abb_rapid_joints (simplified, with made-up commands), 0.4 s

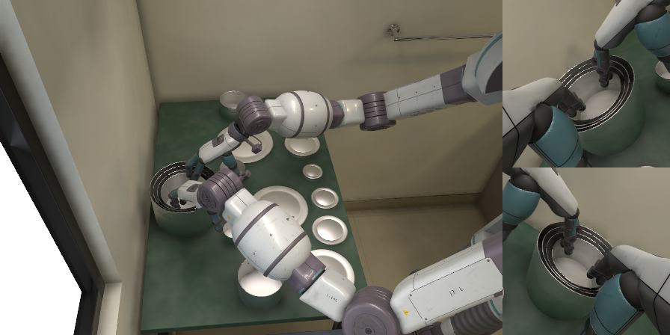R joints 50 28 -31 93 30 -72 20, 798 -176 98, 1 4 -100, 98 19 2, 119, tips 21 -14 152, 30 130 154, 5 129 154. L joints 60 13 -40 80 35 -69 6, 825 -35 97, 0 -4 -100, -85 53 -2, 119, tips 21 14 152, 30 -130 154, 5 -130 154. Torso joints 525. Base. Camera 607 755 1141, 6 -69 -72, -100 -9 0
T_ROB_R: MoveAbsJ [50.4,28.4,-31.0,93.5,30.5,-72.2,20.2], v10, fine, tool0;
T_ROB_R: g_MoveTo 119.0;
T_ROB_R: Set_thumb [21.3,-13.9,151.8];
T_ROB_R: Set_index [29.9,129.6,153.6];
T_ROB_R: Set_middle [4.7,129.1,154.4];
T_ROB_L: MoveAbsJ [59.9,13.3,-40.4,79.8,35.3,-68.6,6.2], v10, fine, tool0;
T_ROB_L: g_MoveTo 119.0;
T_ROB_L: Set_thumb [21.3,13.8,151.8];
T_ROB_L: Set_index [29.9,-129.6,153.6];
T_ROB_L: Set_middle [4.9,-129.6,154.5];
Set_torso [525.5];
Set_base [0.0,0.0,0.0];

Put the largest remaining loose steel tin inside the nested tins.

T_ROB_R: MoveAbsJ [50.5,27.9,-31.1,93.4,29.2,-72.6,21.2], v10, fine, tool0;
T_ROB_R: Set_thumb [21.2,-13.5,151.9];
T_ROB_R: Set_index [30.0,129.5,153.6];
T_ROB_R: Set_middle [2.7,127.3,155.3];
T_ROB_L: MoveAbsJ [59.8,13.3,-40.3,80.0,34.4,-68.7,7.1], v10, fine, tool0;
T_ROB_L: Set_thumb [21.3,13.5,151.9];
T_ROB_L: Set_index [30.0,-129.6,153.6];
T_ROB_L: Set_middle [2.0,-127.3,154.6];
